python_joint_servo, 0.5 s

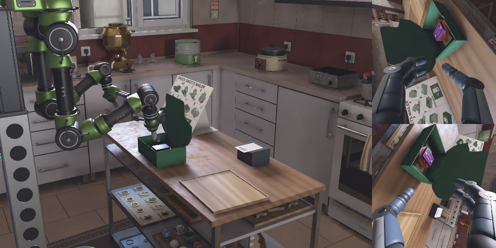R joints 15 -8 127 14 -113 -59, 447 -191 1022, 53 62 -58, 37 45 82, 81, tips 0 -49 145, 12 48 146, -12 48 147. L joints 15 -8 127 14 -113 -59, 446 193 1021, 53 -63 -57, -37 44 -82, 30, tips 0 24 145, 12 -23 146, -12 -23 146. Torso joints 699. Base. Camera -265 -1811 1631, 44 84 -32, 89 -46 0
right.servo_j([0.262, -0.137, 2.223, 0.247, -1.970, -1.025])
right.gripper.move(0.081)
right.move_thumb(0.000, -0.049, 0.145)
right.move_index(0.012, 0.048, 0.146)
right.move_middle(-0.012, 0.048, 0.147)
left.servo_j([0.268, -0.139, 2.220, 0.252, -1.969, -1.028])
left.gripper.move(0.030)
left.move_thumb(0.000, 0.024, 0.145)
left.move_index(0.012, -0.023, 0.146)
left.move_middle(-0.012, -0.023, 0.146)
torso.move(0.699)
base.move(0.000, 0.000, 0.000)

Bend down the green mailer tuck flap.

right.servo_j([0.323, -0.054, 2.076, 0.547, -1.972, -0.757])
right.gripper.move(0.052)
right.move_thumb(0.000, -0.034, 0.145)
right.move_index(0.012, 0.033, 0.146)
right.move_middle(-0.012, 0.033, 0.147)
left.servo_j([0.322, -0.056, 2.076, 0.551, -1.971, -0.755])
left.gripper.move(0.032)
left.move_thumb(0.000, 0.025, 0.145)
left.move_index(0.012, -0.024, 0.146)
left.move_middle(-0.012, -0.024, 0.146)
